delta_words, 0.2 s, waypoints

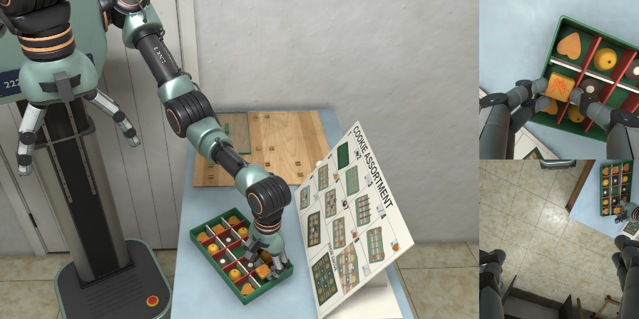R -227 362 475, 0 100 0, 87 0 50, 126, tips 0 -75 146, 12 74 147, -12 74 147. L 57 835 626, 0 100 0, -80 0 60, 23, tips 0 21 145, 12 -21 147, -12 -17 146. Base. Camera 1741, 0 63 78, 100 0 0

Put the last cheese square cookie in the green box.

R right 0 tipaway 0i500500500m500500500 L down 5 tipaway 0 open 7t500504500i500496500m500496500 B500501500
